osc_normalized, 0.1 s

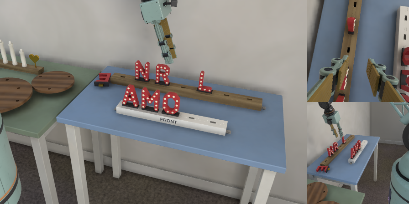R 699 -443 949, -1 -33 -94, -100 0 1, 43. Camera -467 -734 1495, 80 25 -54, 31 -95 3

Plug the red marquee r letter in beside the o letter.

[0.057, 0.037, -0.051, -0.075, -0.002, -0.004, 0.51]
